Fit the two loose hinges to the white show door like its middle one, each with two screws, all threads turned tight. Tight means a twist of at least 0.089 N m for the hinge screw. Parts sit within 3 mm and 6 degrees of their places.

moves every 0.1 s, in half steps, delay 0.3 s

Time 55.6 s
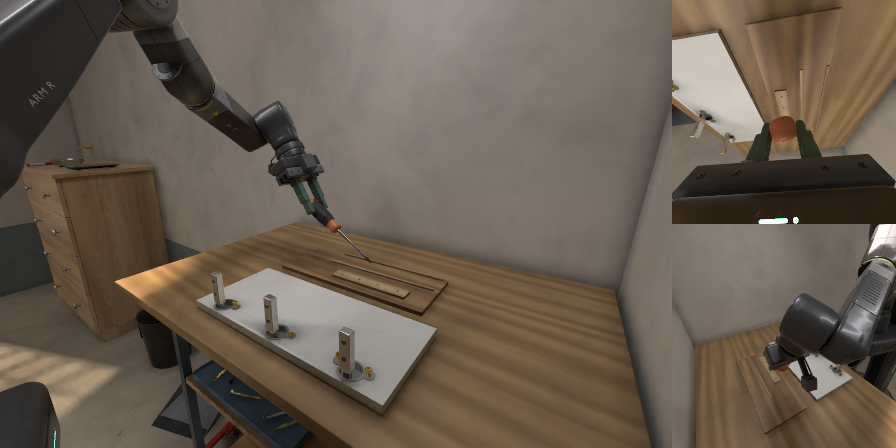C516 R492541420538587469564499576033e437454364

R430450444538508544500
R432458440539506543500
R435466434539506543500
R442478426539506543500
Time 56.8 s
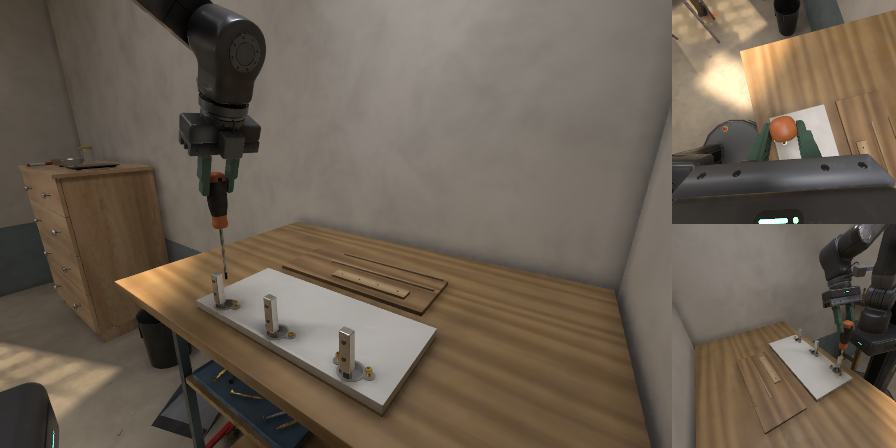C516 R451525383469590532573500569033e427416304

hold
hold
hold
hold
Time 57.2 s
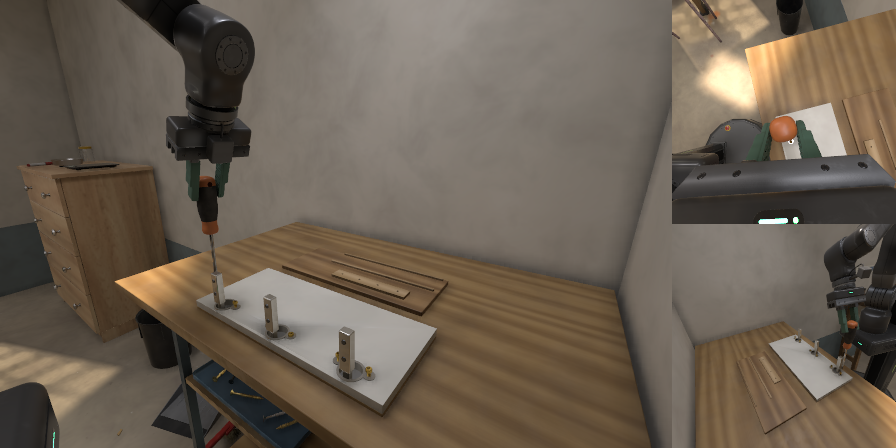C516 R448526381469590532573500569033e425415301

R503508500
R503516500
R500518500
R499516498
R500514497
R502512499
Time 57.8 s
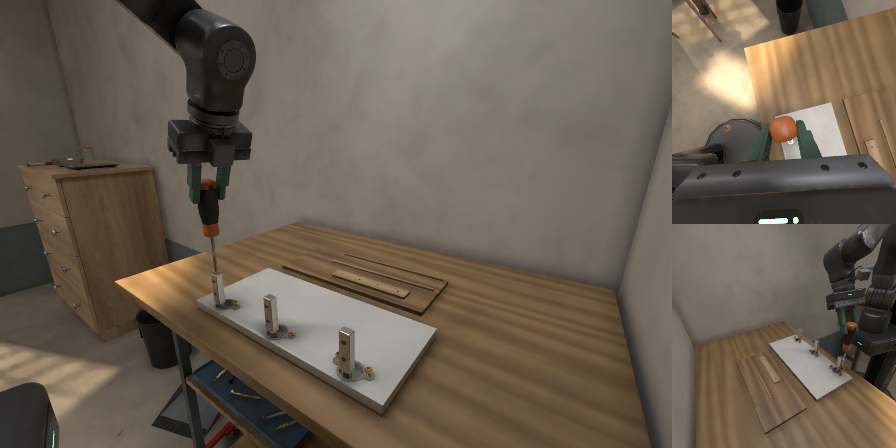C516 R449528381469590532573500569033e426416302

R500508500
hold
hold
R499504498491500489507
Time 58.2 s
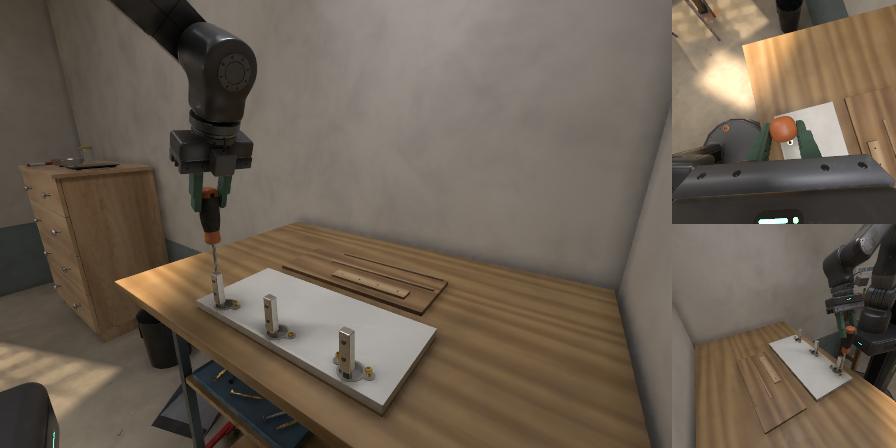C516 R449531381469590532573500569033e427416305

R500504497481500482500
R500504497478500477500
R500504497478500477500
R500504497478500477507
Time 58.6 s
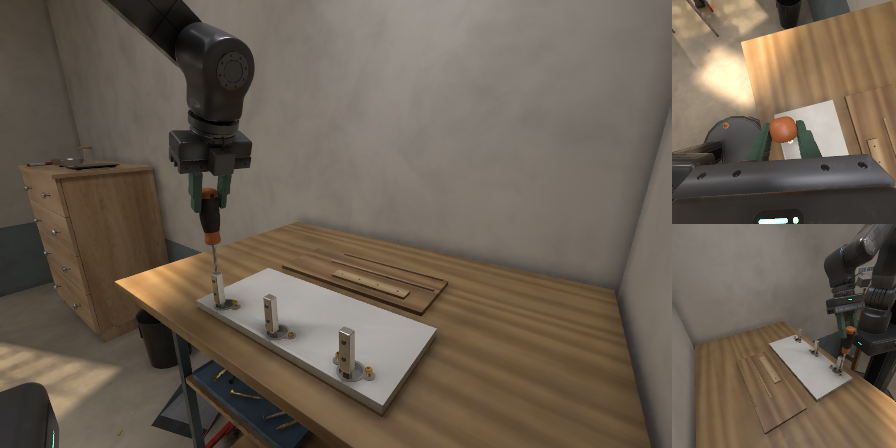C516 R449531381473592529573500569033e426416305

R502504499476500476500
R502502499476500476500
R500502500479500479500
R502502499487500488500
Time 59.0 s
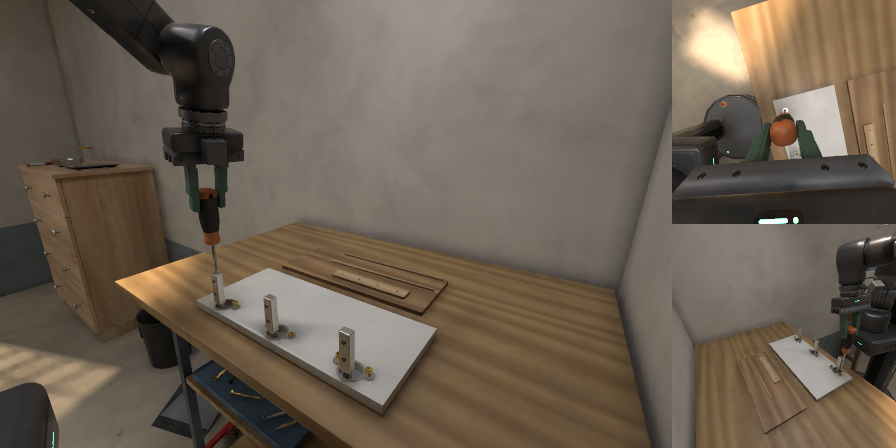C516 R449531380488598513573500569033e424416307

R502502499495500494500
hold
R502502499
R502502499500506500490
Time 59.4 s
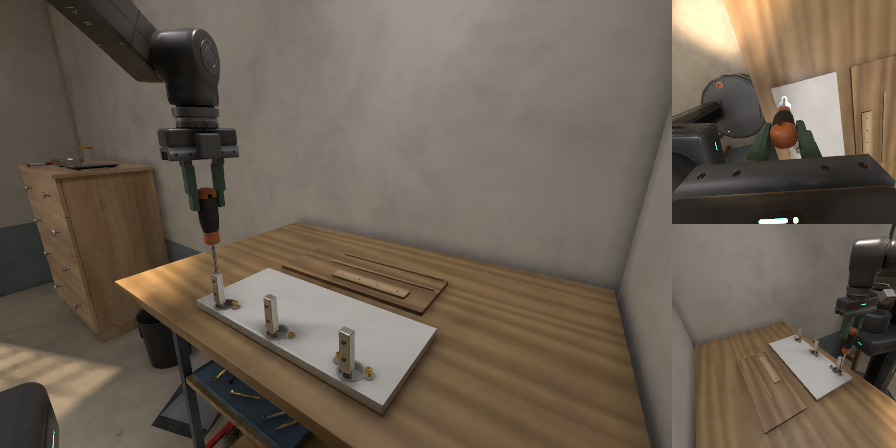C516 R449531381499600500572500569033e422417311

R502502499500530500500
R499504498500560500500
R499504498500590500500
R500504497500612500500
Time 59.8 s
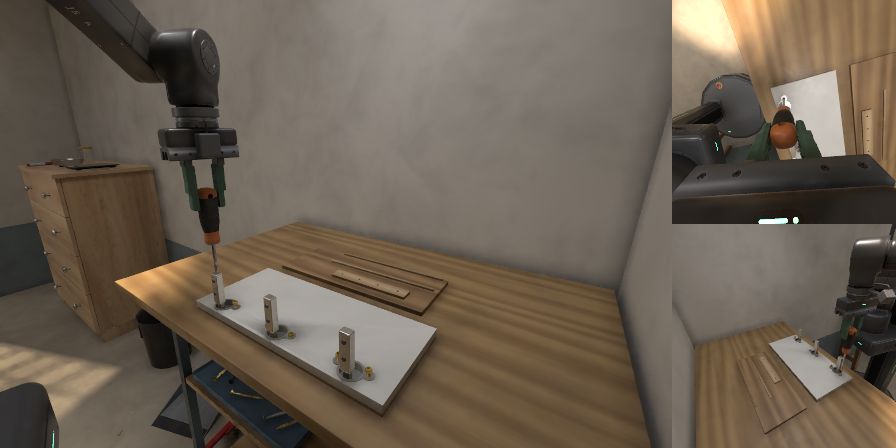C516 R449531381500600500575500566033e422418311

R500504497500620500500
R500504497500622500500
R500504497500622500500
R502504499501622502500
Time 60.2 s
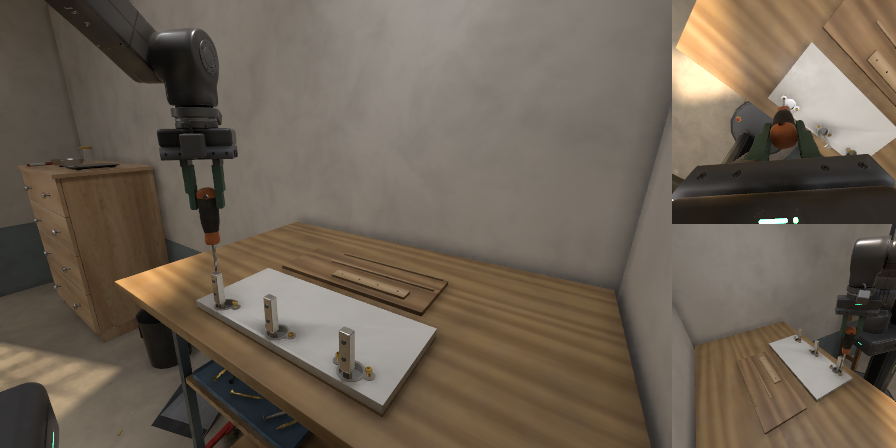C516 R449531381500600500599500513032e422418311

R502504499501622502500
R500504497501622502500
R500504497500620500500
R500504497500620500500
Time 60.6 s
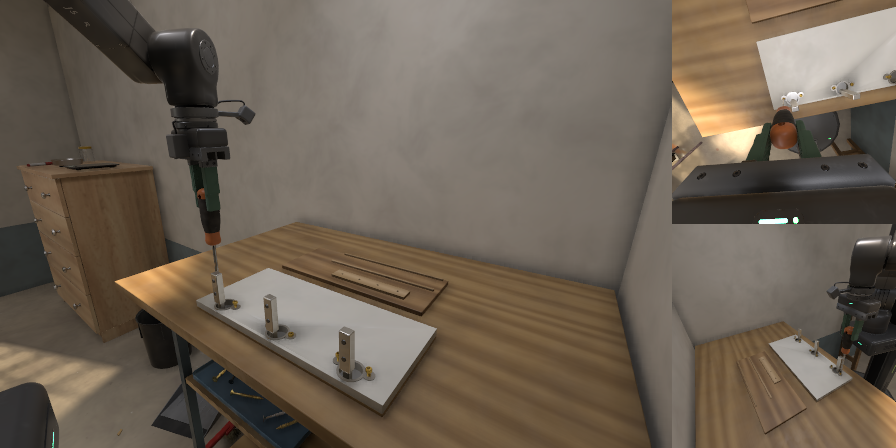C516 R449531381500600500564500423032e422417311

R500504497501622502500
R500504497501622502500
R499504498500622500500
R499504498500622500500
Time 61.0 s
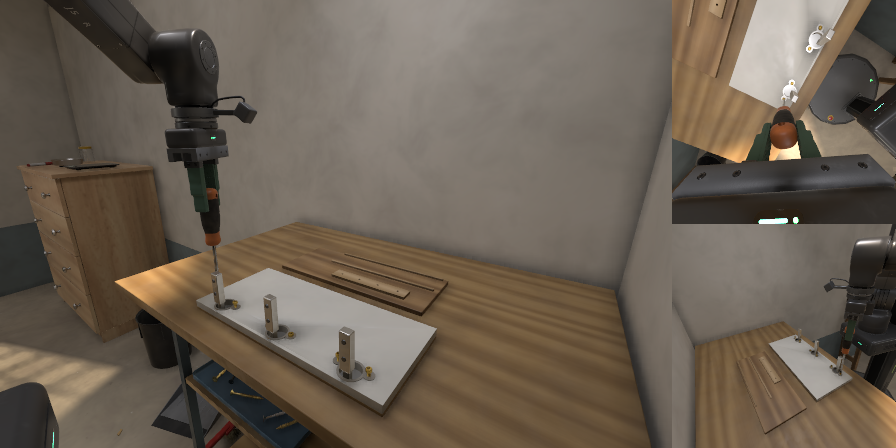C516 R449532380500600500480500402032e422418311

R499504498500622500500
R500504497501614502500
R499504498500572500500
R499504498500528500500
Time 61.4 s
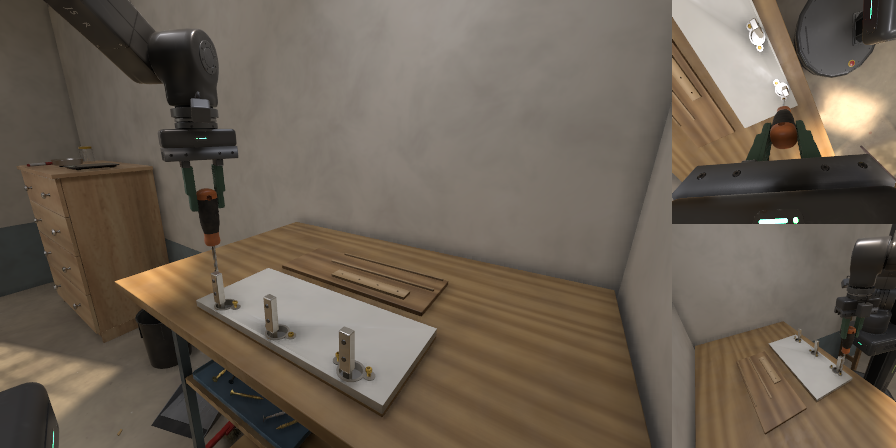C516 R449532380500600500417500445032e422418311

hold
hold
R502496499
R502490499500494500500
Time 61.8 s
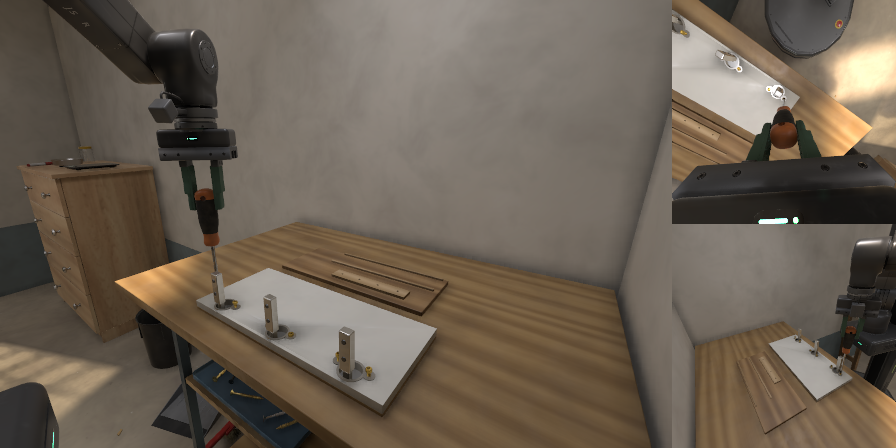C516 R448532380500600500400500496032e422418311

R500490497500464500500
R500494497500430500500
R502498499500402500500
R502498499500388500500
R502498499500382500500
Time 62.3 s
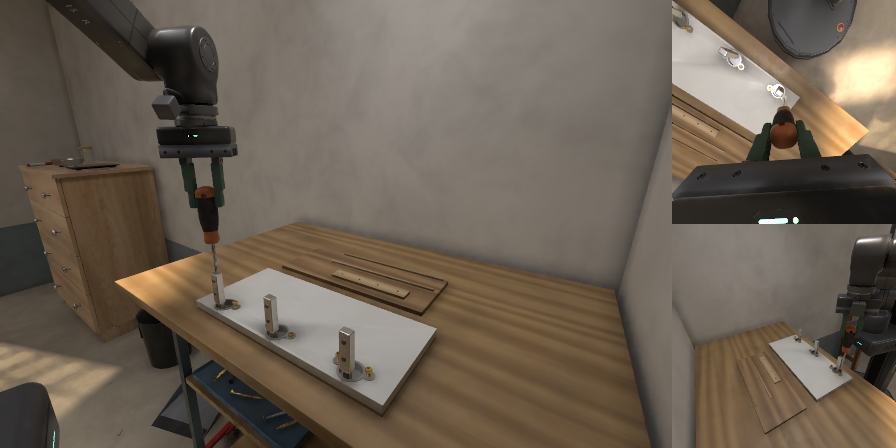C516 R449531380500600500401500485032e421417310

R502498499500380500500
R502500499500380500500
R500500500500380500500
R500498500500380500500
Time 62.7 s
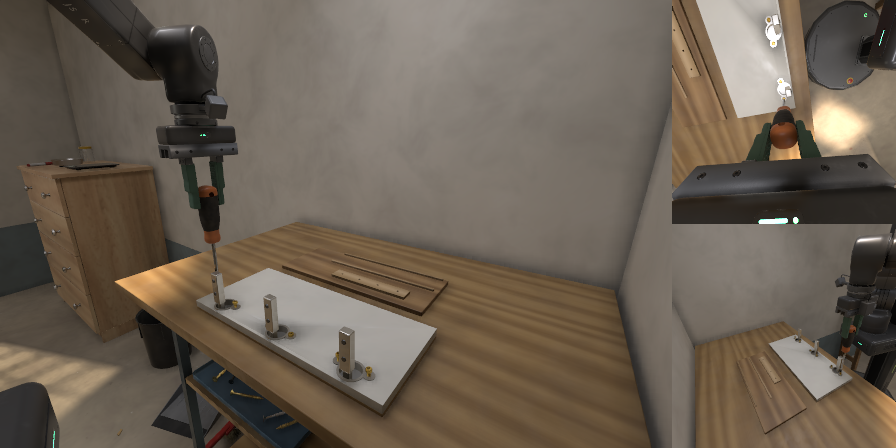C516 R449530380500600500441500419032e421417310

R500498500500380500500
R500498497500380500500
R499498498500380500500
R499498498500380500500
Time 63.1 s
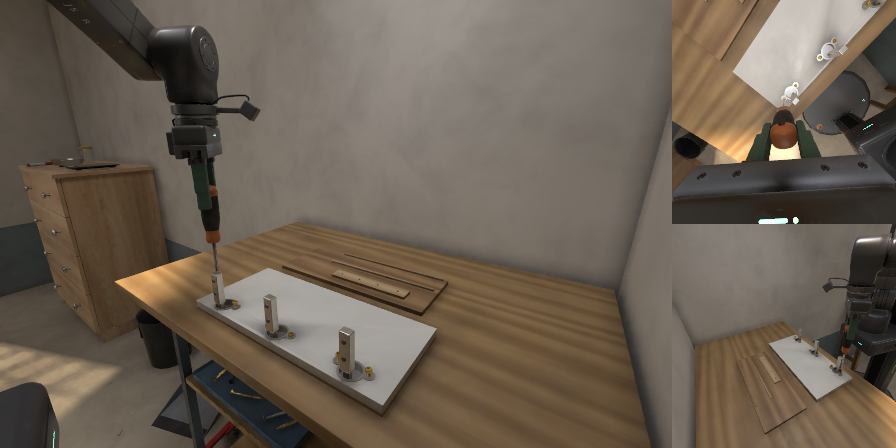C516 R449530381500600500527500404032e422417311

R500500500500380500500
R500500500500380500500
R499498498499378498500
R497498497499378498500
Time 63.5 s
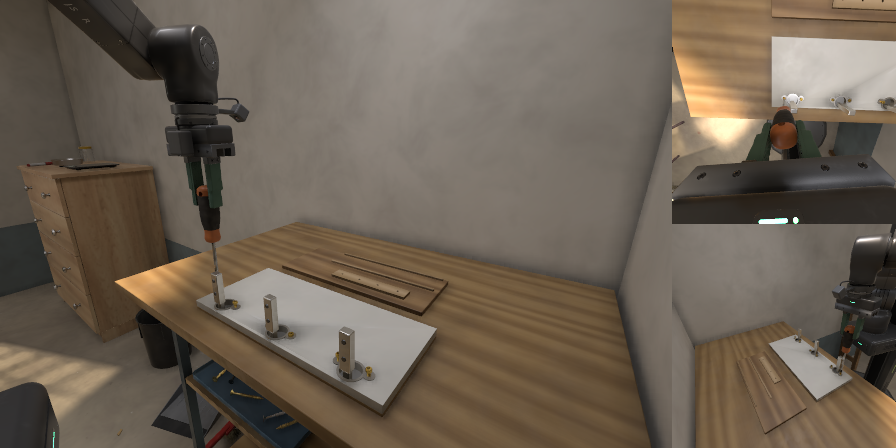C516 R449530381500600500592500461032e422417310

R500498497500380500500
R500500497501380502500
R500498497500380500500
R500498497500380500500
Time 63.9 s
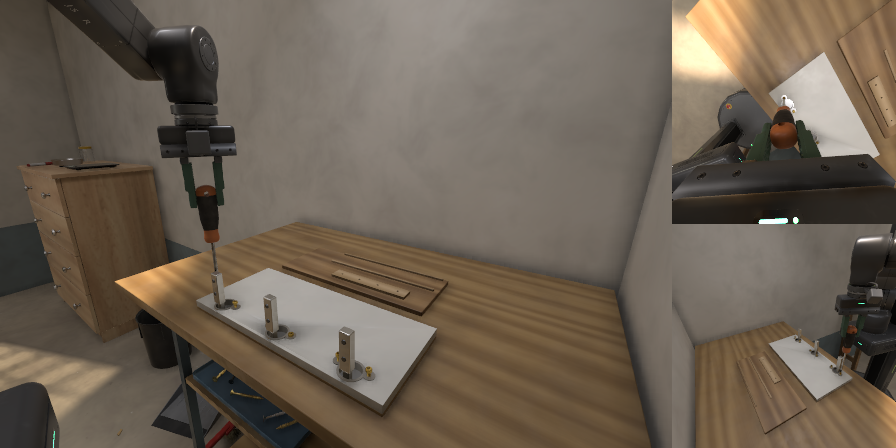C516 R448530381500600500588500548032e421417311

R500500497500388500500
R500506497502430499500
R499510498502480499500
R499508498500532500500
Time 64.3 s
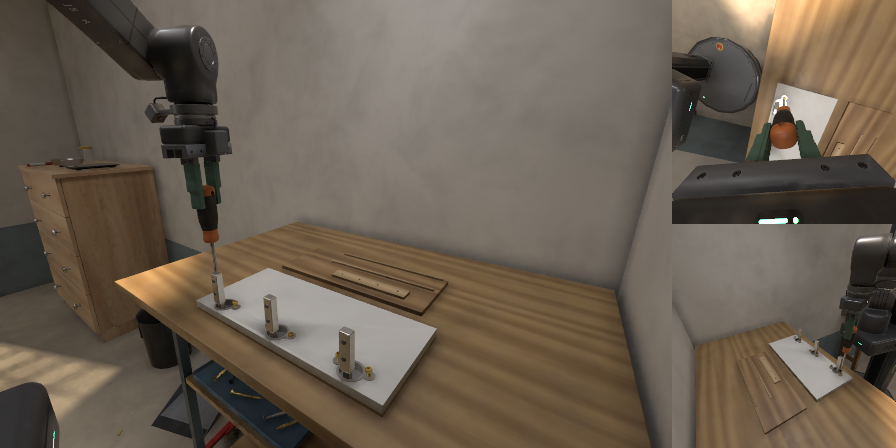C516 R448530381500600500517500598032e421417311

R502504499500570500500
R502504499501598502500
R502504499501614502500
R502504499500620500500
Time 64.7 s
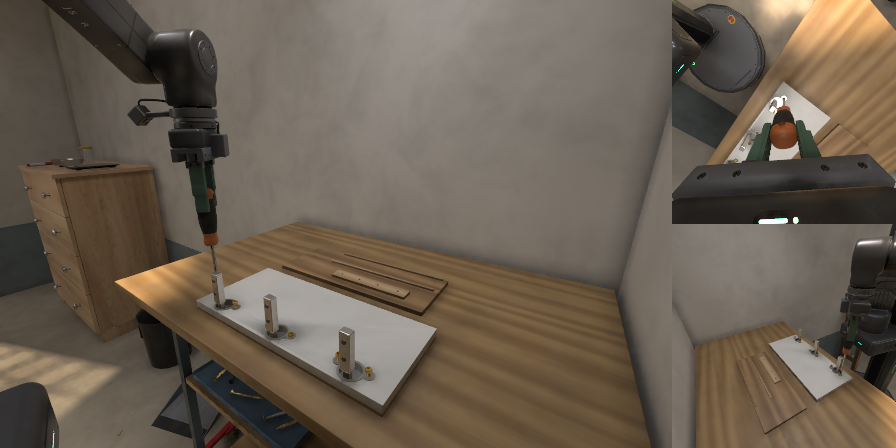C516 R448532381501600500497500600032e421417311

R502504499500622500500
R502504499500622500500
R502504499500622500500
R502504499500622500500
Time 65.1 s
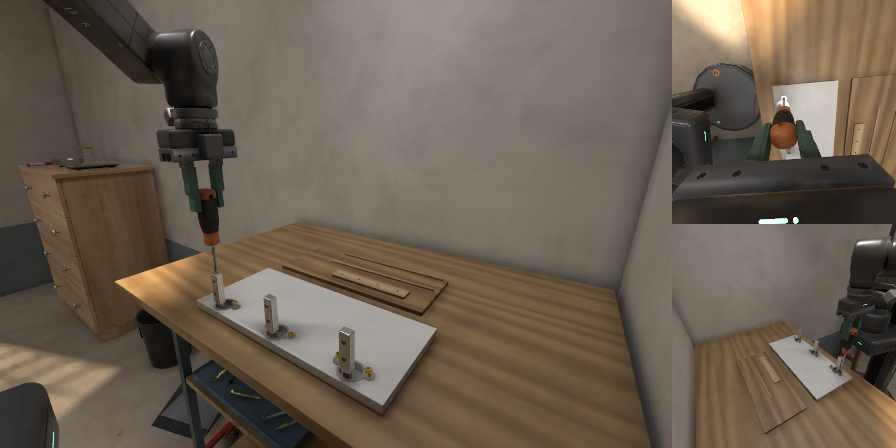C516 R448532381500600500568500573032e422418311

R502504499500622500500
R502504499500624500500
R502504496501624502500
R502504496501622502500
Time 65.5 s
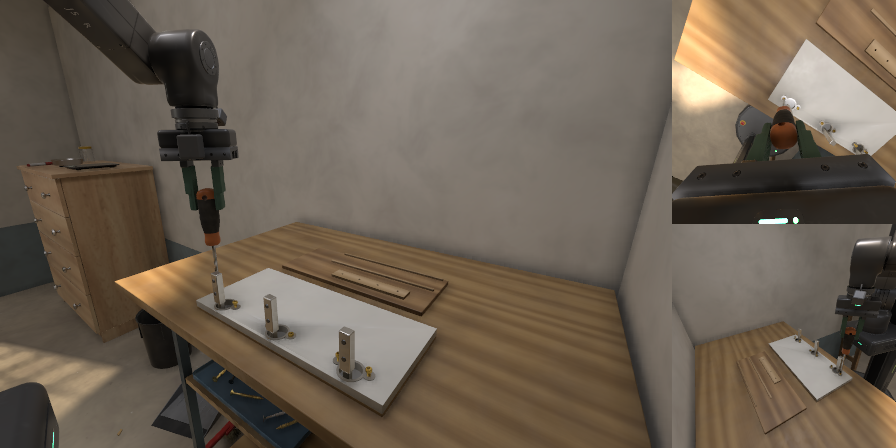C516 R449532381500600500600500503032e422418312

R500504497500622500500
R499504498500622500500
R500504497500622500500
R500504497500622500500
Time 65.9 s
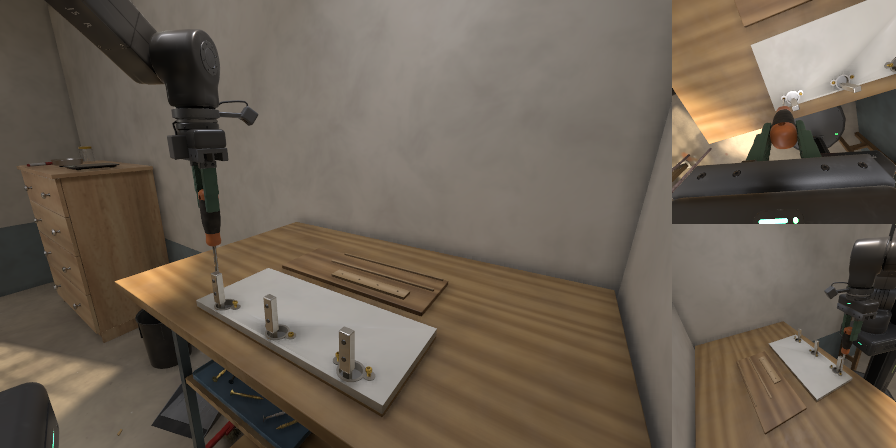C516 R449532380500600500565500424032e422418311

R500504497500622500500
R500504497500622500500
R500504497500624500500
R499504498500624500500
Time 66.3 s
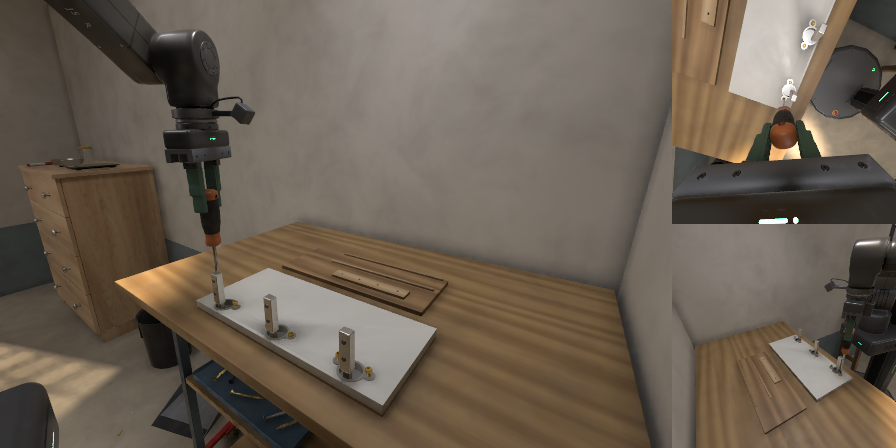C516 R449532380500600500470500405032e422418312

R499504498500614500500
R499504498500572500500
R500504497500528500500
hold
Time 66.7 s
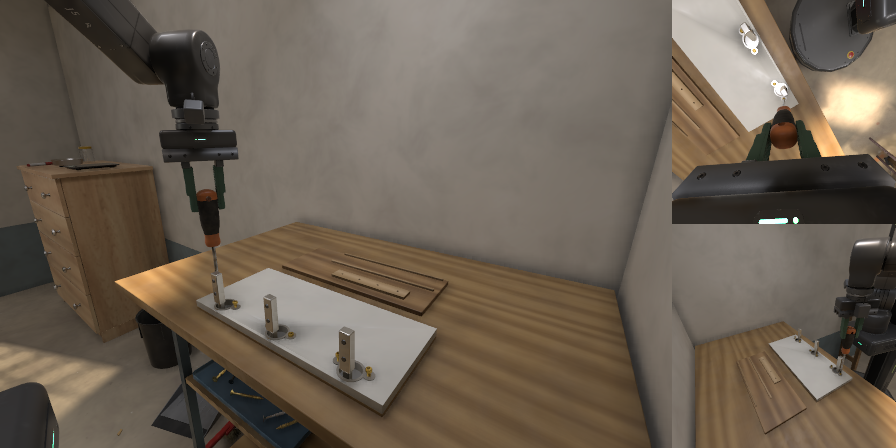C516 R449532380500600500411500454032e422418312

hold
R500496497
R500490497500494500500
R500490497500464500500
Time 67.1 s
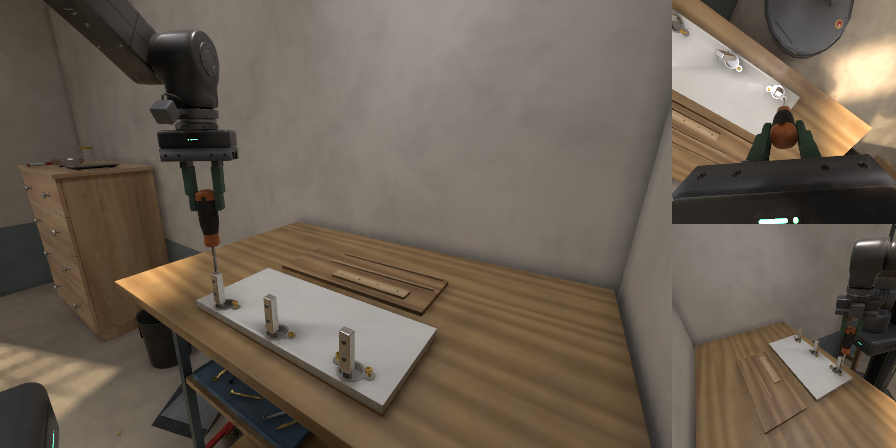C516 R449532380500600500400500495032e422418311

R502494499500430500500
R500498500500404500500
R500500500500388500500
R502498499500380500500
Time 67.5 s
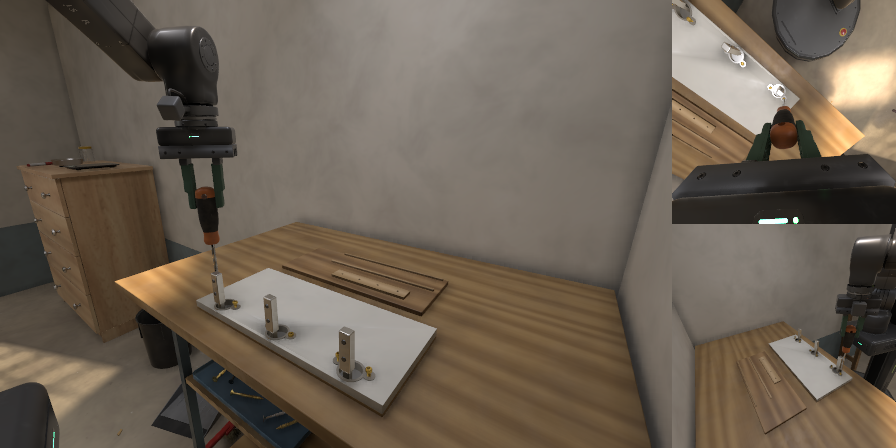C516 R449531380500600500403500477032e422417310

R502498499500380500500
R502498499500380500500
R500500500500380500500
R500498500500380500500
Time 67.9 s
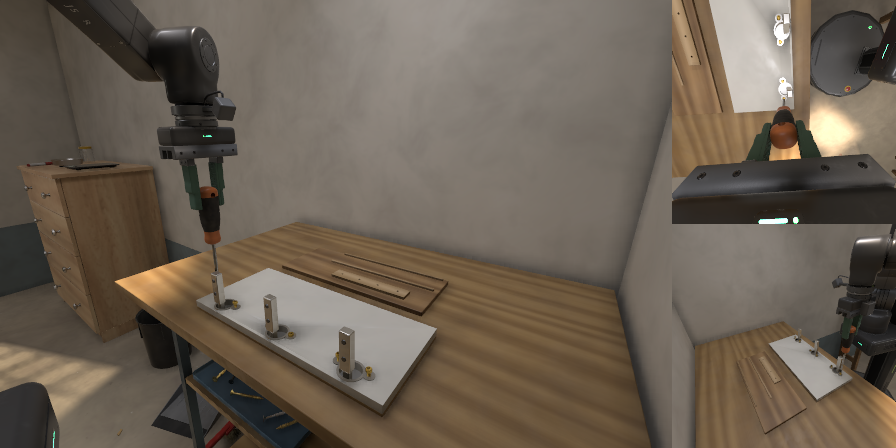C516 R449531380500600500452500412032e422417311

R499498498500380500500
R500498497500380500500
R500500497500380500500
R500500500500380500500
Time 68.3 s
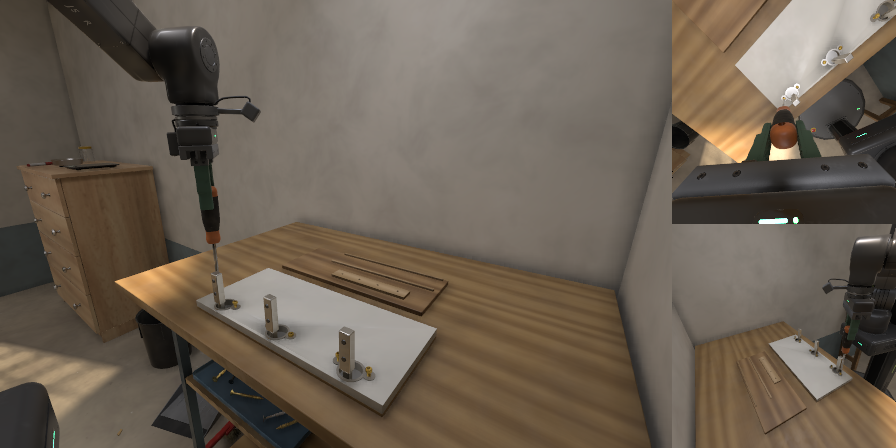C516 R449531381500600500538500408032e422417311

R500498500500380500500
R499498498500380500500
R499498498500380500500
R499498498500380500500
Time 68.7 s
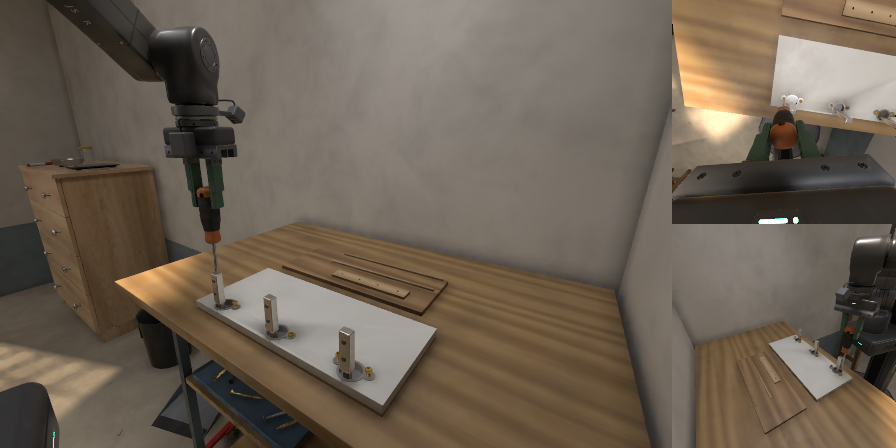C516 R449531381500600500596500472032e422417311

R500498497500380500500
R500500497500380500500
R500500497502380499500
R500498497502378499500
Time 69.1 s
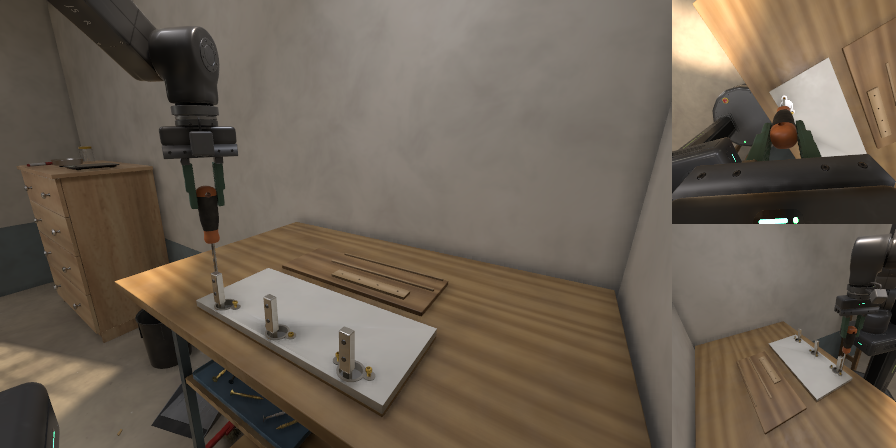C516 R449531381500600500582500557032e422417311

R499498496500386500500
R500506497500430500500
R500512500500482500500
R500508500500534500500
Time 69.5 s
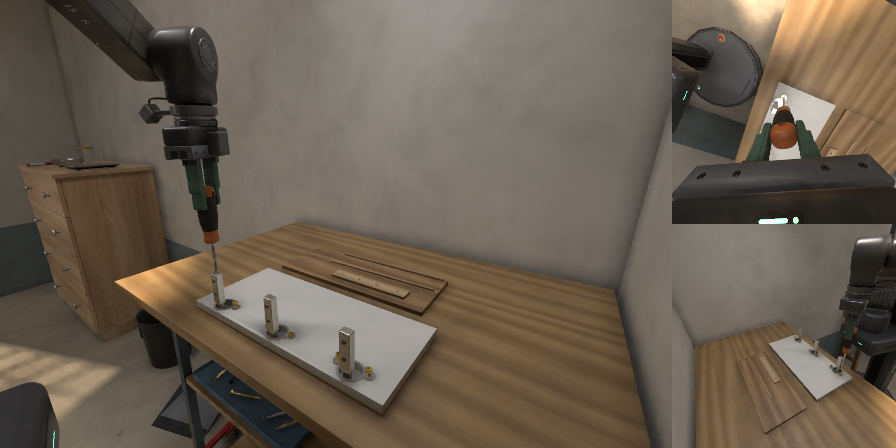C516 R449531381500600500517500599032e421417311

R500504497500572500500
R500504497500600500500
R502504499500616500500
R502504499500620500500
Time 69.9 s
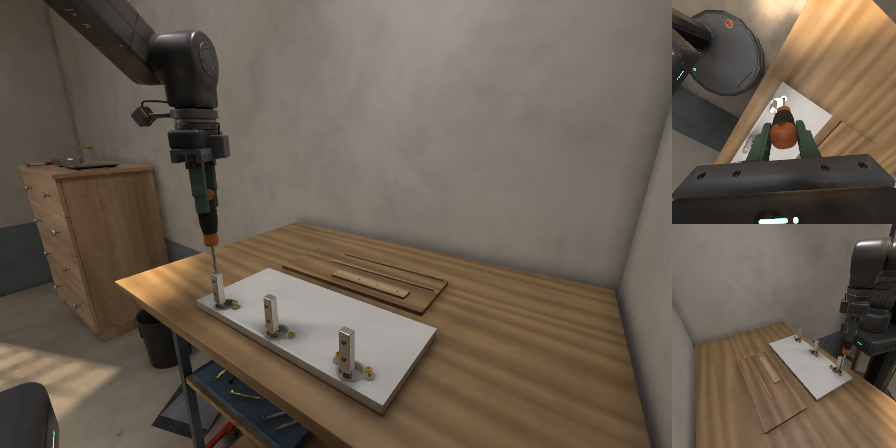C516 R448532381500600500504500600032e422418312

R502504499500622500500
R502504499500622500500
R502504499500622500500
R502504499500624500500
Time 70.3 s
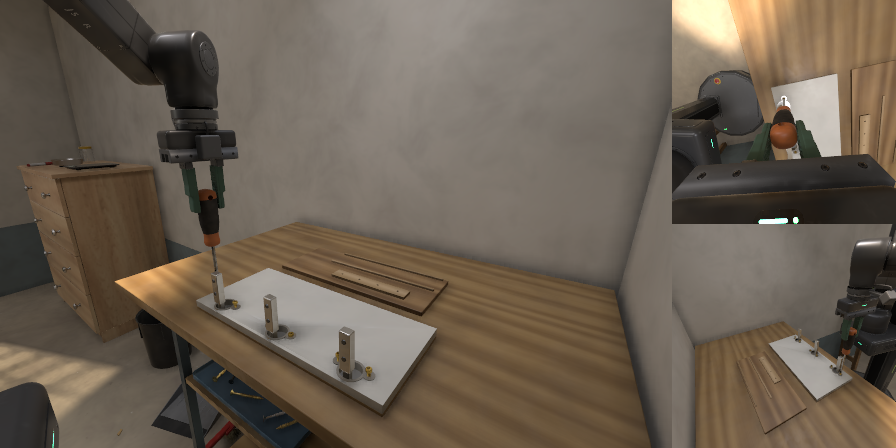C516 R449532381500600500577500564032e422418312

R502504499500624500500
R500504497501622502500
R500504497501622502500
R500504497500622500500
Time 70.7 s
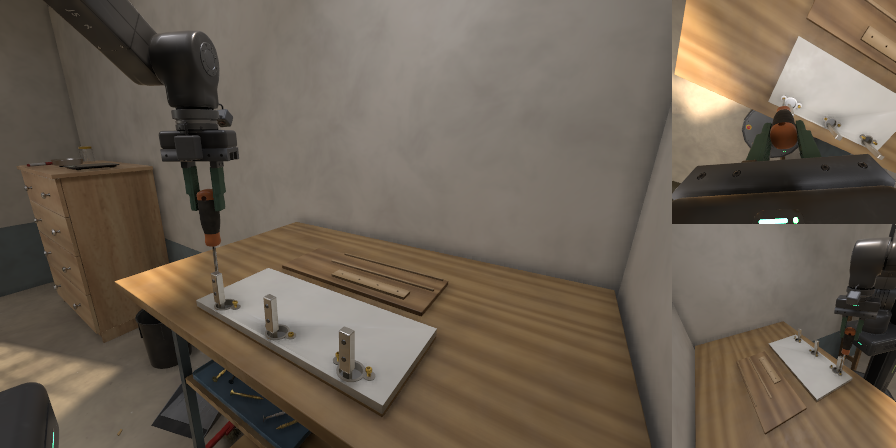C516 R449532381500600500600500491032e422418312

R502504499500622500500
R500504497500622500500
R500504497500624500500
R500504497500624500500
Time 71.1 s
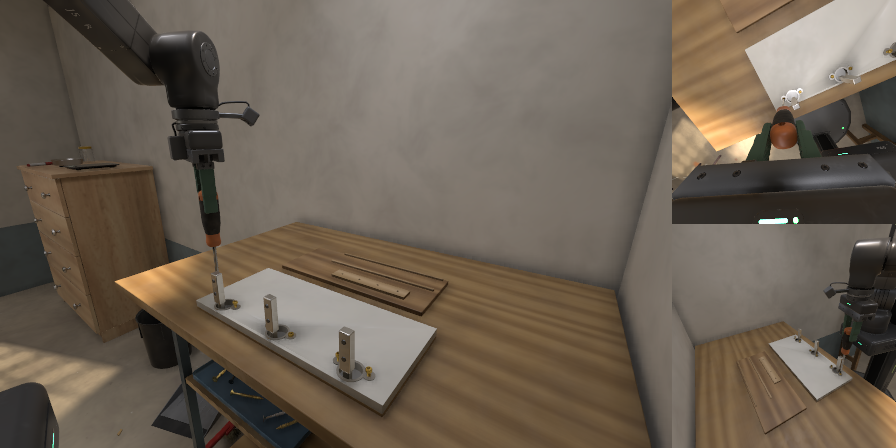C516 R449532381500600500555500417032e422418312

R500504497500622500500
R500504497500622500500
R500504497500622500500
R500504497500622500500
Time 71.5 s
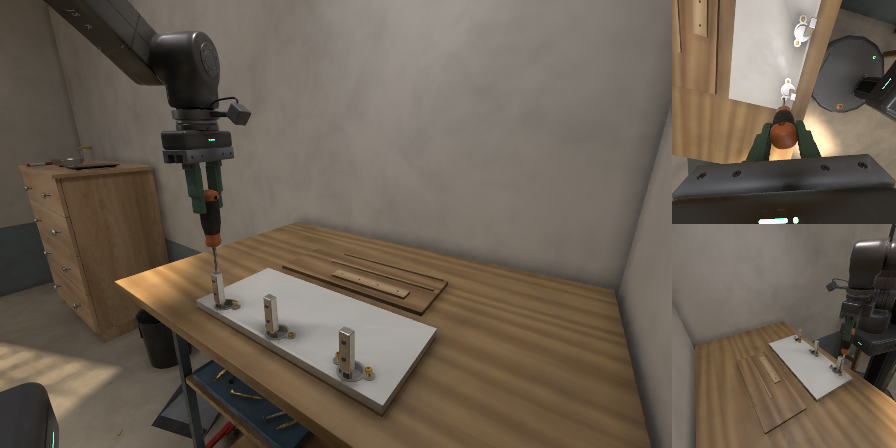C516 R449532380500600500469500405032e422418312

R499504498500614500500
R499504498500574500500
hold
R500502497500506500500
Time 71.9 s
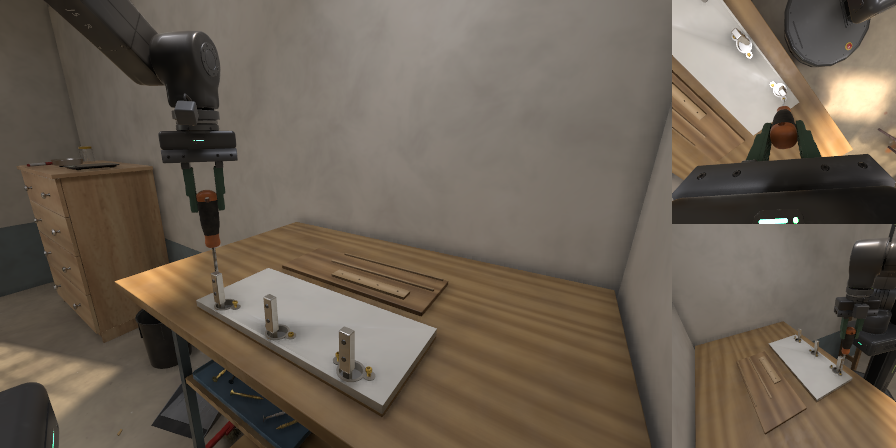C516 R449532380500600500406500465032e422418312

hold
hold
R500496497
R500490497500496500500
R499490498500464500500
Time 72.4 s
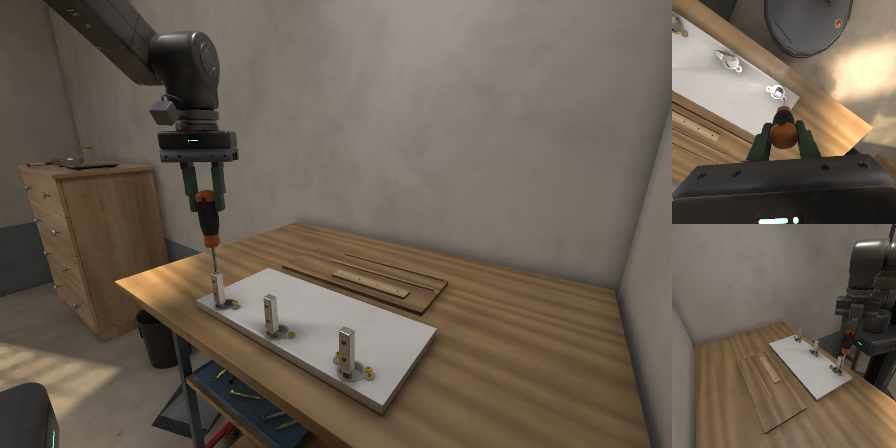C516 R449532380500600500400500496032e422418312

R500494500500428500500
R502498499500402500500
R502500499500388500500
R502498499500382500500
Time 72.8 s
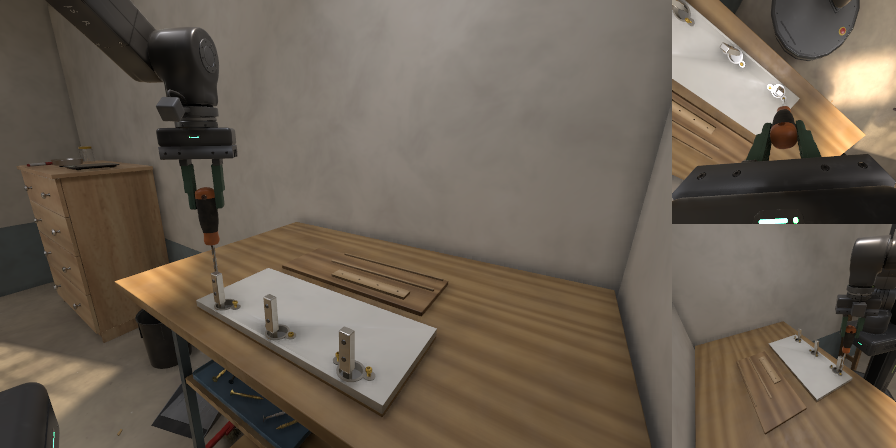C516 R449531380500600500402500478032e422417311

R502498499500380500500
R502498499500380500500
R500500497500380500500
R499500498500380500500
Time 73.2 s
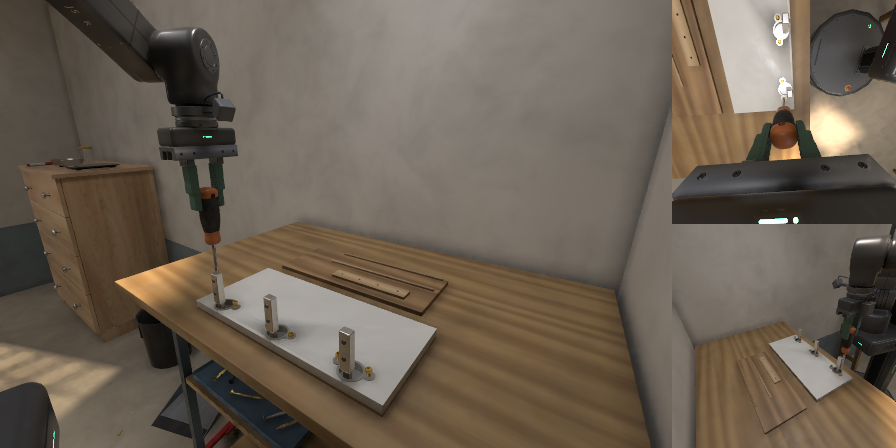C516 R449531380500600500451500413032e422417311

R500498500500380500500
R500498500500380500500
R500498500500380500500
R499498498500380500500
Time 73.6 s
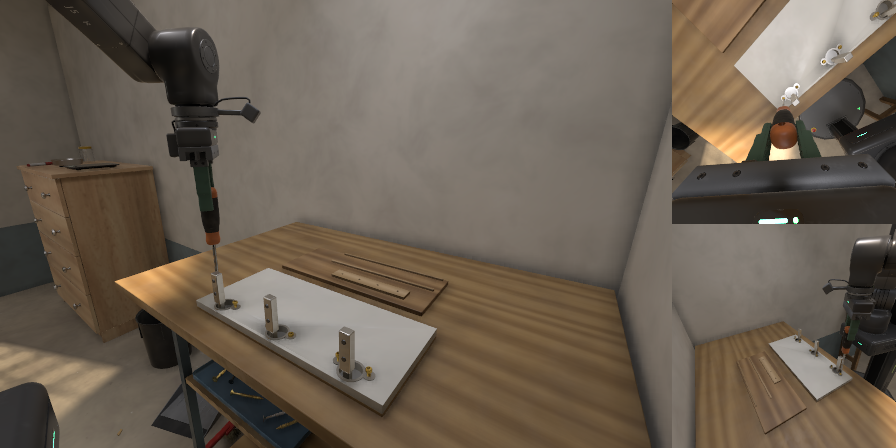C516 R449531380500600500537500407032e422417311

R499498498500380500500
R500500497500380500500
R500500497500380500500
R500498497500380500500
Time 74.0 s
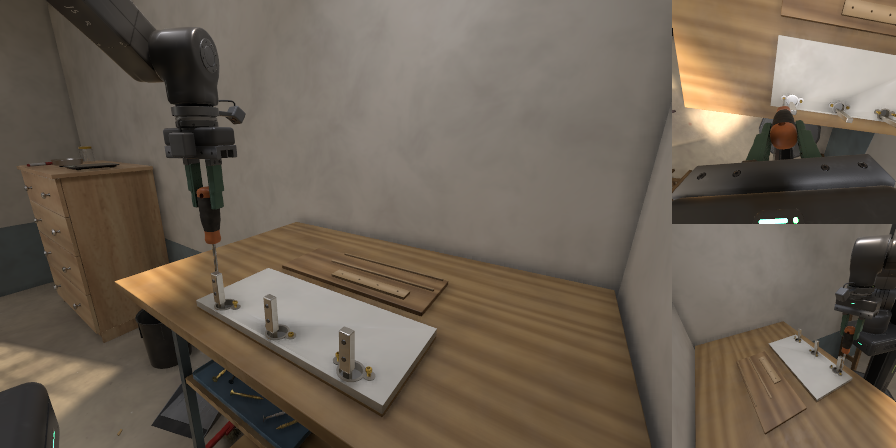C516 R449531381500600500592500461032e422417311

R499498498500380500500
R499498498500380500500
R499498498500378500500
R500498497502378499500
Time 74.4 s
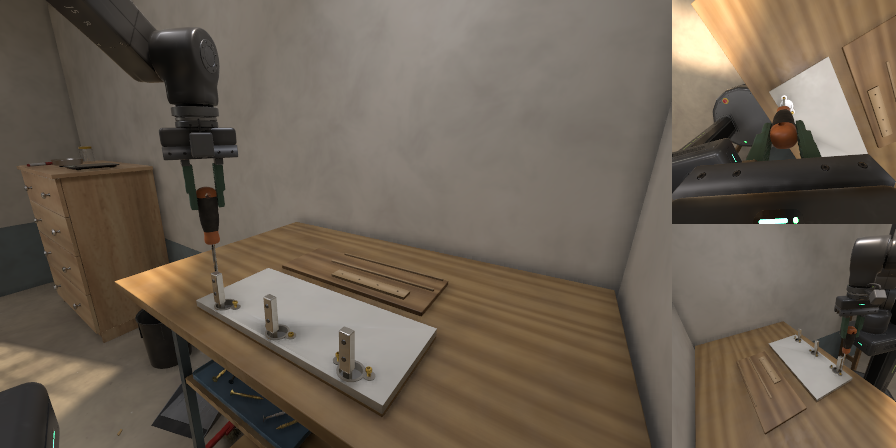C516 R449531381500600500582500557032e422417311

R500500497502388499500
R500506497500430500500
R500512497500480500500
R502508499500534500500
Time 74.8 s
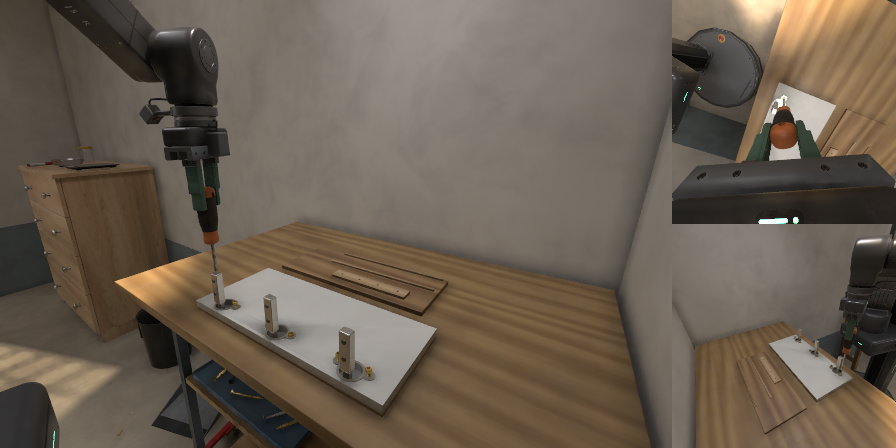C516 R448531381500600500507500600032e421417311

R502502499500572500500
R502502499500600500500
R502502499500614500500
R502502499500620500500
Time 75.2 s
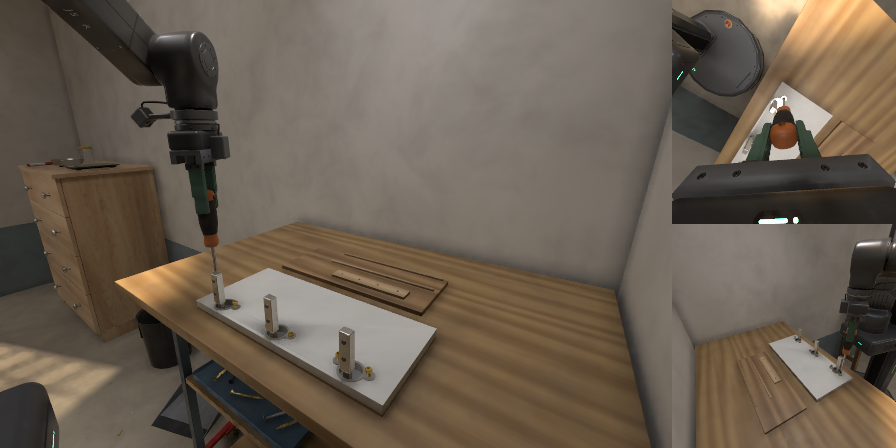C516 R448532381500600500505500600032e422418312

R502502499500622500500
R502502499500624500500
R502502499500624500500
R500502497500622500500
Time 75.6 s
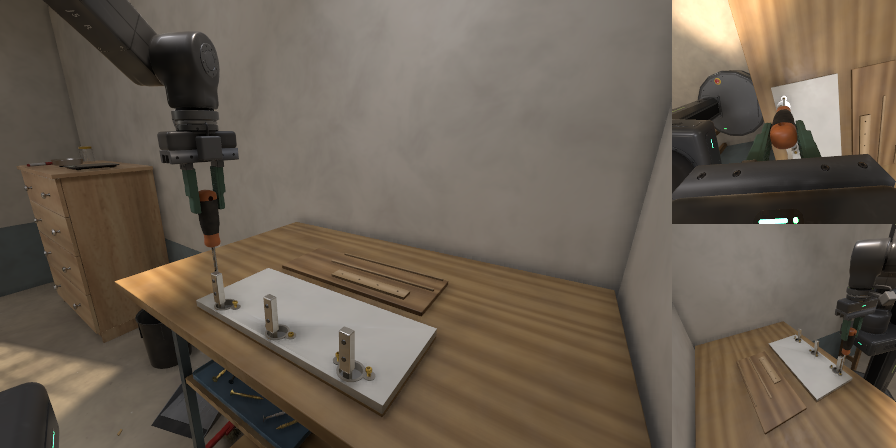C516 R449532381500600500577500564032e422418312

R500504497500622500500
R500504497500622500500
R502502499500622500500
R500502497500622500500
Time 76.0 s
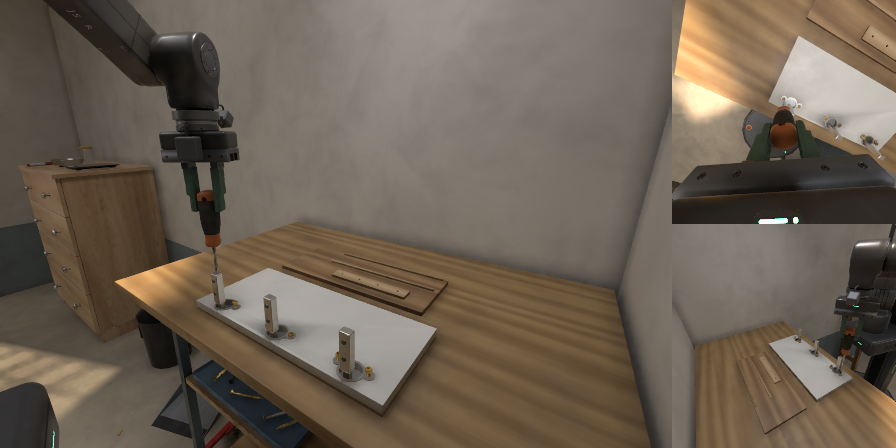C516 R449532381500600500600500491032e422418312

R500502497500624500500
R500502497500624500500
R500502497500622500500
R500502497500622500500
